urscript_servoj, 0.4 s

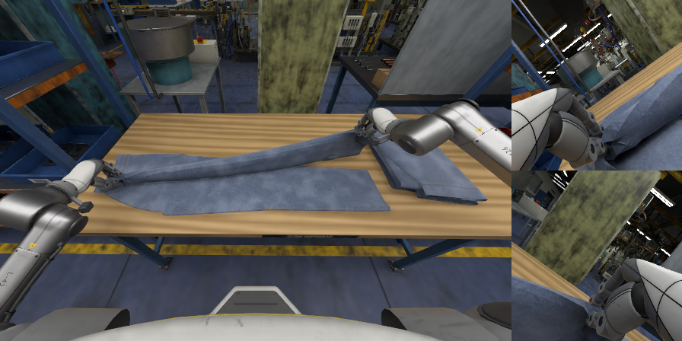R joints 23 73 -13 111 -140 48 -138, 665 -388 143, 50 0 -87, 87 1 50, 0, tips 17 40 134, 25 54 136, 7 54 136, -11 52 132. L joints -19 49 11 131 28 -43 28, 511 489 58, 50 -1 -87, -87 0 -50, 0, tips 18 -45 133, 26 -56 136, 5 -53 135, -11 -51 132. Torso joints 629. Base. Head 0 49. Camera 131 0 525, 66 0 -75, 0 -100 0
servoj([0.4039, 1.2769, -0.2193, 1.9351, -2.4391, 0.8381, -2.4046]) # right
rq_move(255) # right
set_thumb([0.017, 0.040, 0.134]) # right
set_index([0.025, 0.054, 0.136]) # right
set_middle([0.007, 0.054, 0.136]) # right
set_ring([-0.011, 0.052, 0.132]) # right
servoj([-0.3288, 0.8620, 0.1957, 2.2830, 0.4854, -0.7539, 0.4864]) # left
rq_move(255) # left
set_thumb([0.018, -0.045, 0.133]) # left
set_index([0.026, -0.056, 0.136]) # left
set_middle([0.005, -0.053, 0.135]) # left
set_ring([-0.011, -0.051, 0.132]) # left
set_torso([0.629])
set_base([0.000, 0.000, 0.0000])
set_head([-0.0006, 0.8490])

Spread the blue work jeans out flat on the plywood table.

servoj([0.3738, 1.2754, -0.2132, 1.9476, -2.4635, 0.8267, -2.3905]) # right
set_thumb([0.023, 0.083, 0.109]) # right
set_index([0.018, 0.026, 0.120]) # right
set_middle([0.005, 0.040, 0.127]) # right
servoj([-0.3307, 0.8638, 0.1977, 2.2812, 0.4869, -0.7524, 0.4846]) # left
set_thumb([0.023, -0.085, 0.109]) # left
set_index([0.018, -0.028, 0.121]) # left
set_middle([0.005, -0.041, 0.127]) # left
set_head([-0.0020, 0.8490])
